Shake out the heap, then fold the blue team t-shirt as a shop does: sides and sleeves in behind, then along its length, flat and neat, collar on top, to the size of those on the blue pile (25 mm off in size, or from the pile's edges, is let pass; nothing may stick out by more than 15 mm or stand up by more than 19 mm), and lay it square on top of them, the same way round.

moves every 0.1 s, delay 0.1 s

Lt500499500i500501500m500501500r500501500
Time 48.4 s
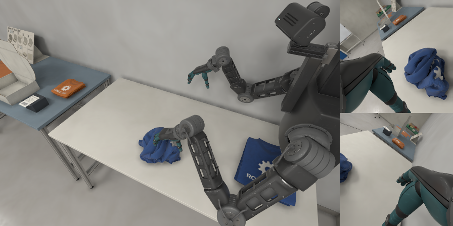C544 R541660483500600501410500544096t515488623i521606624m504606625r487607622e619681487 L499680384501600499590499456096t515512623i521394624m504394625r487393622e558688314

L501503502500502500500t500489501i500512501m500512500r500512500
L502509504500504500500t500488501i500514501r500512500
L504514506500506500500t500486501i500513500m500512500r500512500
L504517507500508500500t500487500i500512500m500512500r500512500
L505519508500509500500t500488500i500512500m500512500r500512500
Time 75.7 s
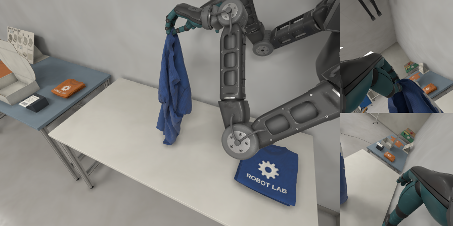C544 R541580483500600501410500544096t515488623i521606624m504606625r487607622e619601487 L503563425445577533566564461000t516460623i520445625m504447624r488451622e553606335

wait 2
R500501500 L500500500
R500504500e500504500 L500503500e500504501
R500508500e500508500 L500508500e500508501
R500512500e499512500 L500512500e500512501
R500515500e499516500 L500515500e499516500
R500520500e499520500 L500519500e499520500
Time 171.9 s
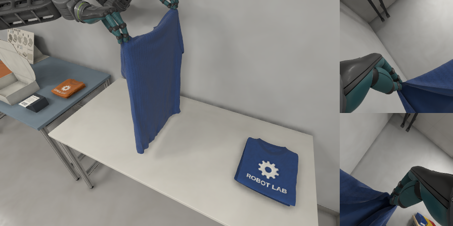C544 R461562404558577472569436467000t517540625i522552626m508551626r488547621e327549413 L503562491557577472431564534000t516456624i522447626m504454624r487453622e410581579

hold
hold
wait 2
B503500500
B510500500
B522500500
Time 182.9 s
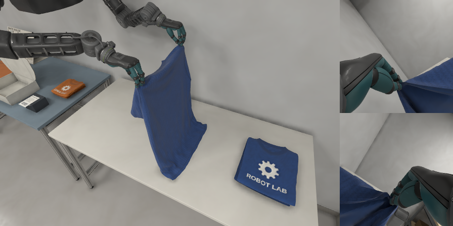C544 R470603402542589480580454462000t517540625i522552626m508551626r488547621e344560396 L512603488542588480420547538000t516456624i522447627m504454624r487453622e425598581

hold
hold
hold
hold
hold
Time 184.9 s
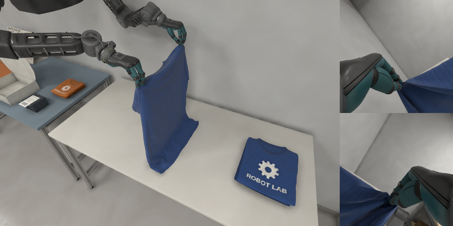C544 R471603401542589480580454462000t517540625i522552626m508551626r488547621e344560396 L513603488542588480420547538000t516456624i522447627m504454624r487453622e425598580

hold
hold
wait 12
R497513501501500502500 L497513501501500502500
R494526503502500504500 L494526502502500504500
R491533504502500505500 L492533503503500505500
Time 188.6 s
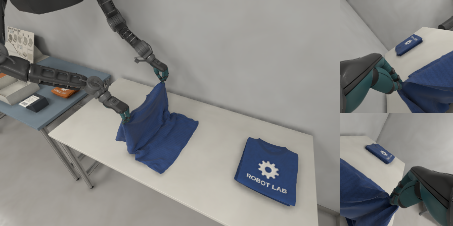C544 R444668413516598492589482457000t517540625i522552626m508551626r488547621e339579406 L486668500516598492411518543000t516455624i522446627m504453624r487453622e405608588

hold
L500500499
L501500499
hold
hold
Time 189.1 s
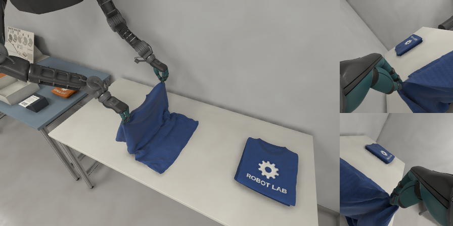C544 R444668413516598492589482457000t517540625i522552626m508551626r488547621e339579406 L486668500516598492411518543000t516455624i522446627m504453624r487453622e406608588

hold
hold
hold
hold
hold
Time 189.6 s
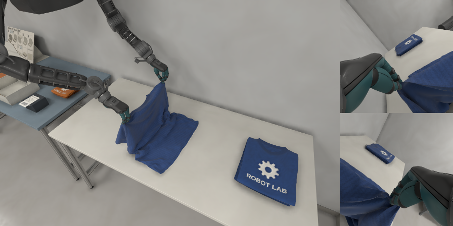C544 R444668413516598492589482457000t517540625i522552626m508551626r488547621e339579406 L486668500516598492411518543000t516455624i522446627m504453624r487453622e406608588

hold
B499500500
B491500499
B477500498
B461500498
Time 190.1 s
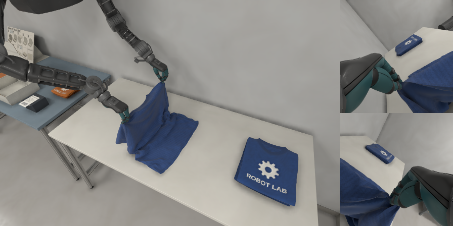C544 R440668415516598492589482457000t517540625i522552626m508551626r488547621e335579407 L483668501516598492412518543000t516455624i522446627m504453624r487453622e402608589

B450500497
B443501496
B442501496
B446500497
B455499497
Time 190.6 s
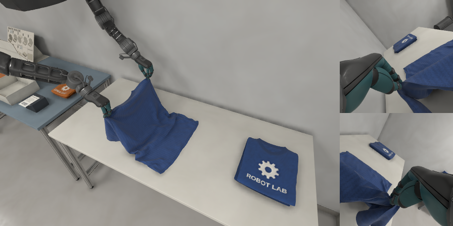C544 R412668426515598492588483456000t517540625i522552626m508551626r488547621e308579420 L456668512516598492412517544000t516455624i522446627m504453624r487453622e377608601

L501499499 B467500498
B483500499
hold
hold
hold
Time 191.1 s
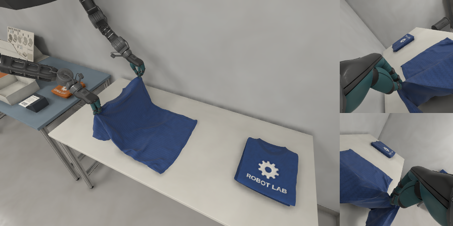C544 R404668429516598492588482456000t517540625i522552626m508551626r488547621e299579424 L448668515516598492412518545000t516455624i522446627m504453624r487453622e369608605

hold
hold
hold
hold
hold
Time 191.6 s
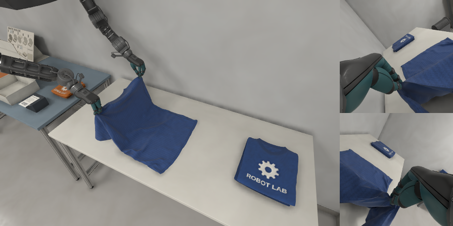C544 R404668430516598492588482456000t517540625i522552626m508551626r488547621e299579424 L448668515516598492412518545000t516455624i522446627m504453624r487453622e369608605

hold
hold
hold
hold
hold
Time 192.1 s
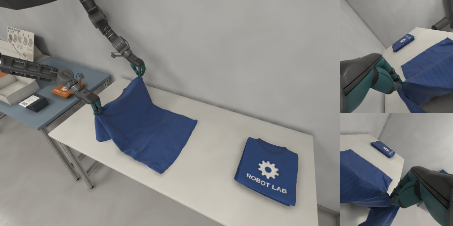C544 R404668430516598492588482456000t517540625i522552626m508551626r488547621e299579424 L448668515516598492412518545000t516455624i522446627m504453624r487453622e369608605

hold
hold
hold
hold
hold
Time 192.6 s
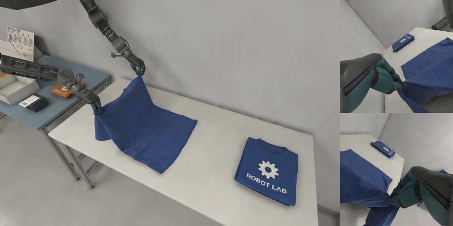C544 R404668430516598492588482456000t517540625i522552626m508551626r488547621e299579424 L448668515516598492412518545000t516455624i522446627m504453624r487453622e369608605

hold
hold
hold
hold
hold
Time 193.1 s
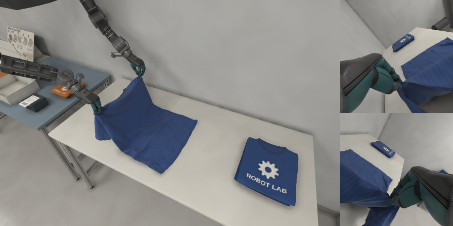C544 R404668430516598492588482456000t517540625i522552626m508551626r488547621e299579424 L448668515516598492412518545000t516455624i522446627m504453624r487453622e369608605

hold
hold
hold
hold
hold
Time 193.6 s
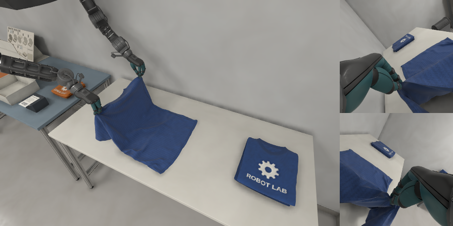C544 R404668430516598492588482456000t517540625i522552626m508551626r488547621e299579424 L448668515516598492412518545000t516455624i522446627m504453624r487453622e369608605

hold
hold
hold
hold
hold
hold
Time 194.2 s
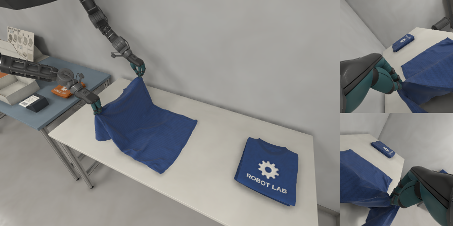C544 R404668430516598492588482456000t517540625i522552626m508551626r488547621e299579424 L448668515516598492412518545000t516455624i522446627m504453624r487453622e369608605

hold
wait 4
R498501501 L498501501
R489507505501500501500 L489507506501500501500
R478514510501500502500 L478514511501499502500
R473518513501499503500 L471518514501499503500
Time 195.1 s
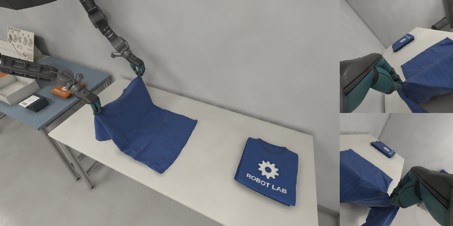C544 R402669430515599492588483456000t517540625i522552626m508551626r488547621e298580424 L446669516515599492412517545000t516455624i522446627m504453624r487453622e368608606

R473518514501499503500 L471518514501499503500
R474516513502499503500 L473517514502499503500
R473517513e488502501 L472518514502499503500
R473517512501500503500 L472518514502500502500
R474517514502500503500 L473518514502500502500
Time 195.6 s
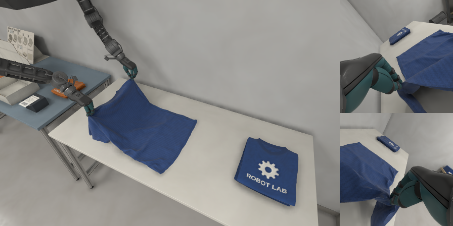C544 R386680438510599495589489457000t517540625i522552626m508551626r488547621e290582425 L429679524510599495411511543000t516455624i522446627m504453624r487453622e355610613

R481516510 L480516510501500502500
R486515506501500502500 L486514506501500502500
R489515506501500502500 L489515506501500502500e497500503
R487518507501499502500 L487518507501500502500
R485521508501500502500 L484522509501500503500
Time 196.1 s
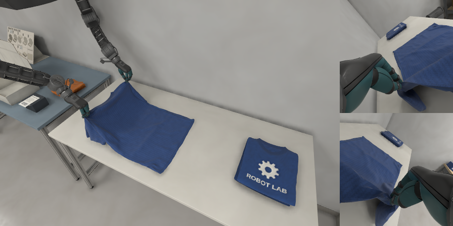C544 R378687442506600497590493456000t517540625i522552626m508551626r488547621e287584427 L420687528507600497410508544000t516455624i522446627m504453624r487453622e351610615

R483522508501500503500 L483523508501500503500
R482524509501500503500 L482524509502499502500
R481525510501500503500e499509509 L481525509502499502500
R481526509501500502500e500509509 L480527510501500503500
R481526509501500502500 L482526510501500503500
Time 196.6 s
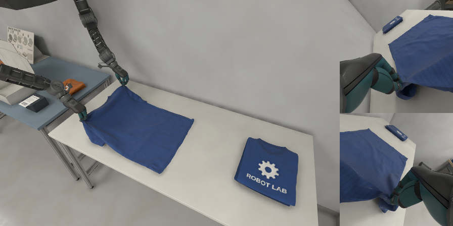C544 R368699447502600499590498456000t517540625i522552626m508551626r488547621e286589431 L411699533502600499410502543000t516455624i522446627m504453624r487453622e346611614

R481525510502500503500 L482525509501500503500
R482523509502500503500 L482524508501500503500
R485521508501500502500 L484522508501500502500
R486519508501500502500 L485519508502500502500
R487517506501500502500 L487516506
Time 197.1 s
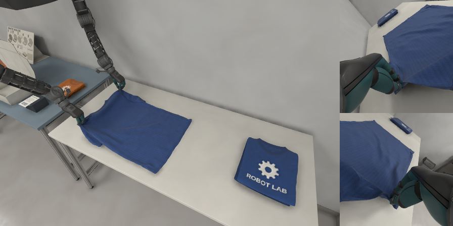C544 R358713452497600502590503457000t517540625i522552626m508551626r488547621e285595438 L400713538497600501410497543000t516455624i522446627m504453624r487453622e342611612

R490513504 L490513504501500501500
R494508503500500501500 L494508503
L498503502
hold
hold
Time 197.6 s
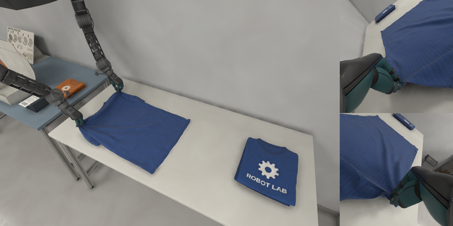C544 R354718453495600502590505457000t517540625i522552626m508551626r488547621e285597441 L396718540496600503410495543000t516455624i522446627m504453624r487453622e341611611

hold
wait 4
R501504500500500499500 L501505500499500499500
R501510500499500498500 L501510500
R500514501499500498500 L501514500499500498500
R500516500499500498500 L501515500499500497500
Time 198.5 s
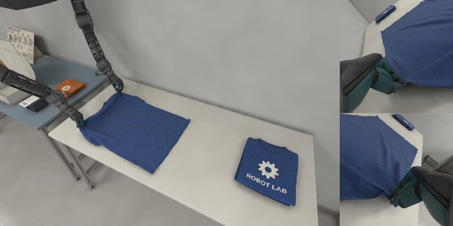C544 R355720453497600501590504457000t517540625i522552626m508551626r488547621e285598443 L397720540496600502410496543000t516455624i522446627m504453624r487453622e341611609

R501514499499500498500e508508514 L500515499499500498500e503500485
R501512500499500498500e507506512 L500512499499500498500e504500488
R501506500 L501507500e502500493
hold
R499500500 L500500500
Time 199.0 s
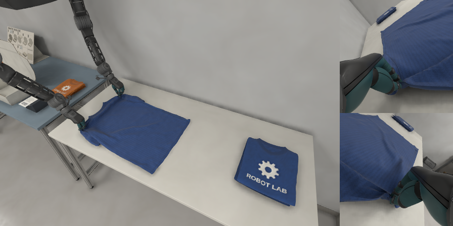C544 R355726453500600500590500457000t517540625i522552626m508551626r488547621e287602449 L397727540500600500410500543000t516455624i522446627m504453624r487453622e342612602

hold
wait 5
Rt503539479i496475488 Lt504466481i496527487
Rt501525488i498486494m496495496r499507501 Lt502480490i498515494m501499499r499493501
Rt498500497i499507500m496509499r499517501 Lt500505498i499496498m500484501r499484501
Rt498483500i500519500m497519500r500520501 Lt498522501i499484499m500479502r500481500
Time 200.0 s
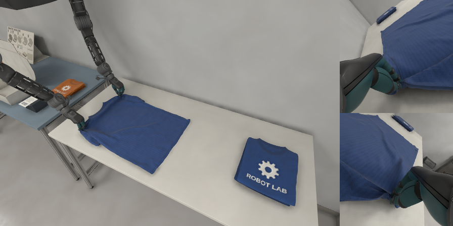C544 R355726453500600500590500457000t517540625i522552626m507551626r487548621e287602449 L397726540500600500410500543000t517455624i523445627m504453624r487451622e342612602

Rt499479500i499520499m499518500r501513500 Lt498526501i498482499m500481502
Ri499515499m499513500r501510499 Li498486499m500487501r501491499
Rt500494500i499505499m500505500 Lt500507500i499496499m500494500r500494499
Rr500504500
Ri500499500 Lt500499500
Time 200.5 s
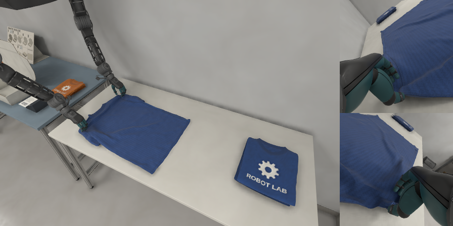C544 R355726453500600500590500457036t515521624i521573625m504572625r488571621e287602449 L397726540500600500410500543037t515480624i521428625m504428625r487429621e342612602

Lr500499500
hold
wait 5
R503490498 L503489499
R506479497 L505479498
R507474495 L506474497
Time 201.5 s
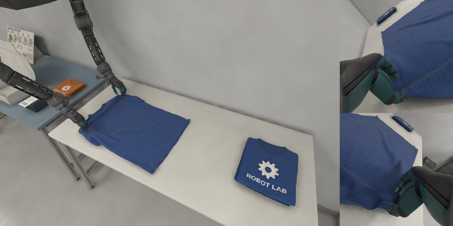C544 R356722452500600500590500457036t515521625i521572625m504572625r488572622e286600446 L398722539500600500410500543036t515479624i521428625m504428625r487428621e341612606

R507475496 L506475496
R511479494 L511479494
R517482492 L516482490
R523482490e511491488 L522481487
R527480487e514490486 L526479485
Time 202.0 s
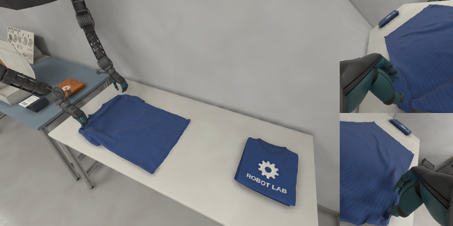C544 R364711449500600500590500457036t515521625i521572625m504572625r488572622e287595438 L405711535500600500410500543036t515479624i521428625m504428625r487428621e344611610

R531477486e516489486 L530477484
R533475485 L532474483
R535473484 L533473481
R535473483 L533472480
R535473483 L533473481
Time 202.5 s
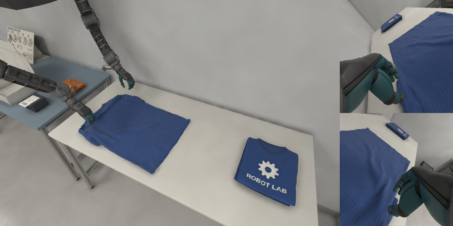C544 R381698441500600500590500456036t515521625i521572625m504572625r488572622e295589431 L422697526500600500410500543036t515479624i521428625m504428625r487428621e355611606

R534474485 L532474482e528495490
R532476486 L530475483500501500500e533492493
R529478487 L528477485e531492494
R524481489 L523482488
R519485491 L517485489
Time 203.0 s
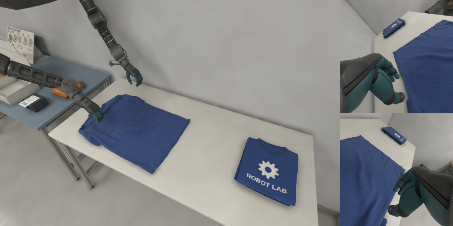C544 R397685434500600500590500456036t515521625i521572625m504572625r488572622e304583428 L438685518501600500410500544036t515479624i521428625m504428625r487428621e370608602

R511492495 L510491494
hold
R499500500
hold
hold
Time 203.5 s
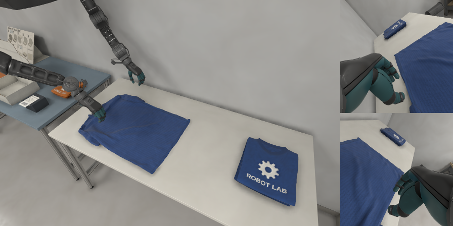C544 R400683433500600500590500456036t515521625i521572625m504572625r488572622e306582427 L440683516501600500410500544036t515479624i521428625m504428625r487428621e372607600

hold
B502500500
B507500500
B514500500
B521501500
B528501500
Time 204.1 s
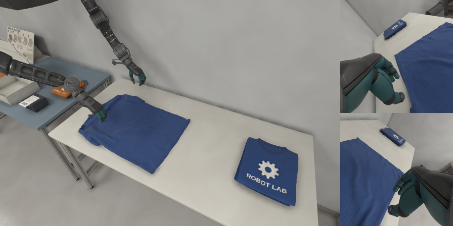C544 R403683431500600500590500456036t515521625i521572625m504572625r488572622e311582425 L444683515501600500410500544036t515479624i521428625m504428625r487428621e376607598

B535500500
B542500500
B548500499
B553500499
B557501500
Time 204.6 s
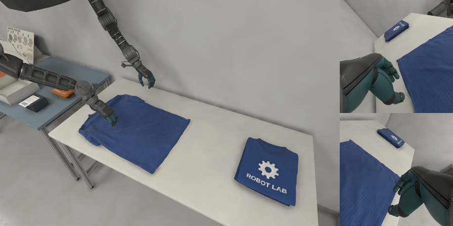C544 R420683423500600500590500456036t515521625i521572625m504572625r488572622e326582418 L460683507501600500410500544036t515479624i521428625m504428625r487428621e392607591

B561501500
B565500500
B569500499
B572501499
B573501500
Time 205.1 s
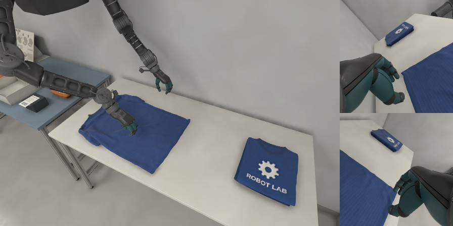C544 R450683408500600500590500456036t515521625i521572625m504572625r488572622e356582403 L490683492501600500410500544036t515479624i521428625m504428625r487428621e422607576

B573501500
B573501500
B573500499
R500500500 B572500499
B570501499
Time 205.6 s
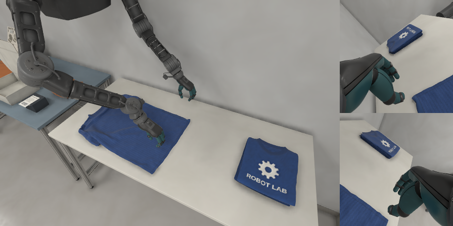C544 R488683389500600500590500456036t515521625i521572625m504572625r488572622e398582383 L529683472501600500410501544036t515479624i521428625m504428625r487428621e464607555

B568501500
B564501500
B560501500
B555501500
B550500500
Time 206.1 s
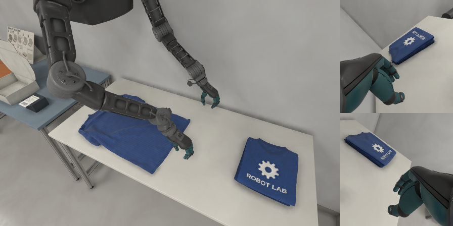C544 R517683376500600500590500456036t515521625i521572625m504572625r488572622e422582371 L557683459501600500410501544036t515479624i521428625m504428625r487428621e489607543

B544500499
B538501499
B532501500
B525500500
B518500500
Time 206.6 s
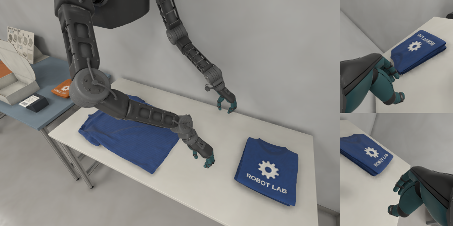C544 R538683365500600500590500456036t515521625i521572625m504572625r488572622e445582360 L579683448501600500410500544036t515479624i521428625m504428625r487428621e512607532

B510500500
hold
B500500496
B500500489
B500500481
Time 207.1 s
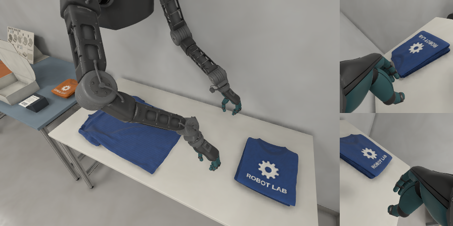C544 R540683363500600500589500455036t515521625i521572625m504572625r488572622e446582358 L582683446501600500411500545036t515479624i521428625m504428625r487428621e514607530

B500500475
B500500468
B501500462
B501500455
B500500449
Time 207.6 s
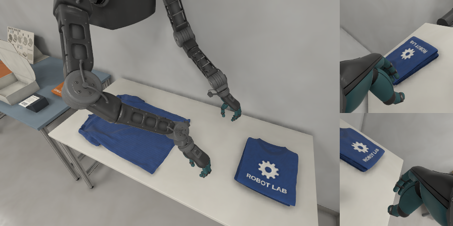C544 R527683353500600500584500445036t515521625i521572625m504572625r488572622e431582360 L577683431501600500416500555036t515479624i521428625m504428625r487428621e520607522

B500500444
B500500439
B500500434
B500500429
B500500425
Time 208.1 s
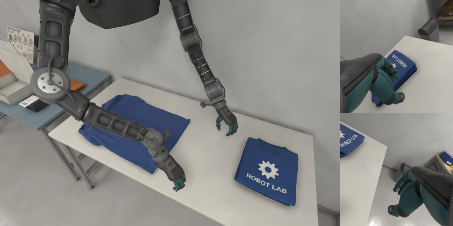C544 R497683339500600500570500428036t515521625i521572625m504572625r488572622e403582367 L563683403501600500431500572036t515479624i521428625m504428625r487428621e528607504

B500500422
B500500420
B500500417
B500500415
B500500414
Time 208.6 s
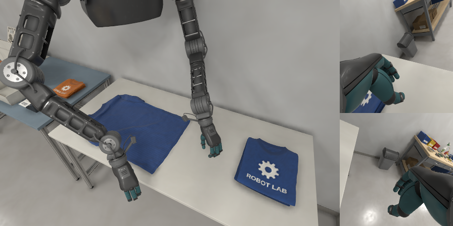C544 R454683331500600500545500411036t515521625i521572625m504572625r488572622e372582386 L536683373501600500455500589036t515479624i521428625m504428625r487428621e532607479

B500500414
L500500500 B500500414
B500500414
B500500415
B500500417
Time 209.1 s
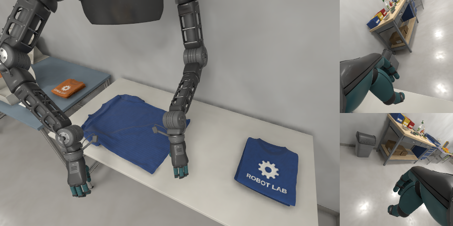C544 R407683337500600500515500401036t515521625i521572625m504572625r488572622e347582415 L498683351501600500485500599036t515479624i521428625m504428625r487428621e528607453

B500500419
B500500422
B500500426
B500500430
B500500434
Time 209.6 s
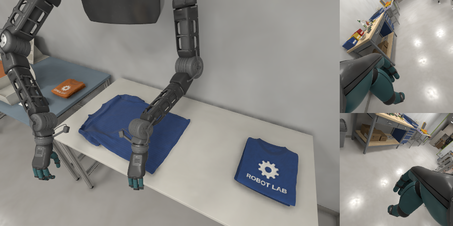C544 R368683355500600500486500401036t515521625i521572625m504572625r488572622e333582446 L460683343501600500514500599036t515479624i521428625m504428625r487428621e517607432

B500500438
B500500443
B500500449
B500500455
B500500462
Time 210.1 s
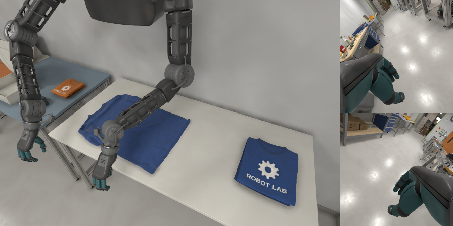C544 R345683374500600500467500406036t515521625i521572625m504572625r488572622e329582467 L433683343500600499533500594036t515479624i521428625m504428625r487428621e508607421

B500500468
B500500475
B500500481
B500500488
hold
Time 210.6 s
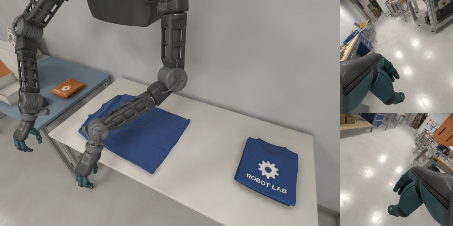C544 R334683387500600500456500410036t515521625i521572625m504572625r488572622e328582481 L417683346500600499544500590036t515479624i521428625m504428625r487428621e501607414

hold
hold
R500502500 L500502500
R500509500e500509500 L500509500e500509500
R500518500e500518500 L500517500e500518500
